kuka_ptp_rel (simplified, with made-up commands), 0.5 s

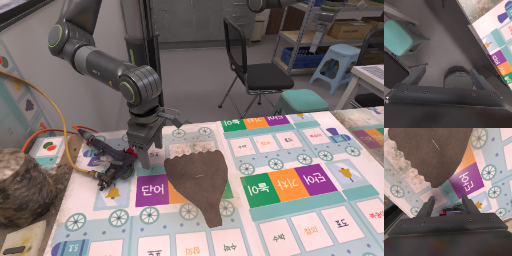R joints 5 41 84 41 -90 -21, 426 -494 828, 1 0 -100, 31 -95 0, 67. L joints 47 10 65 12 -111 7, 641 234 967, 0 0 -100, 0 -100 0, 110. Torso joints 812. Camera 731 -743 1251, -44 62 -65, 81 59 1

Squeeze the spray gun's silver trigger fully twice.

R: PTP_REL {A1 -17.78, A2 12.17, A3 10.30, A4 12.22, A5 10.00, A6 3.09}
R: GRIP(71.1)
L: PTP_REL {A1 0.12, A2 0.02, A3 -0.35, A4 0.02, A5 0.18, A6 -0.05}
